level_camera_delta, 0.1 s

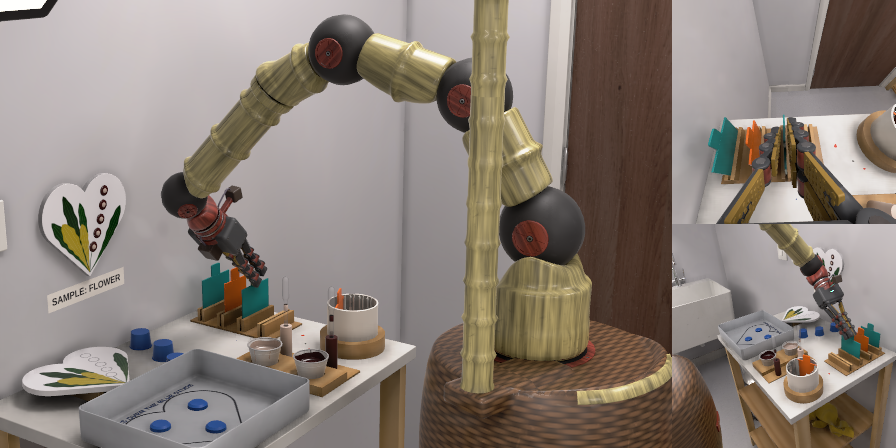R -162 670 1990, 38 72 59, 84 0 -54, 9. Camera 785, 0 28 96, 100 0 0

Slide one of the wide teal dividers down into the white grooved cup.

R500500500500500500491
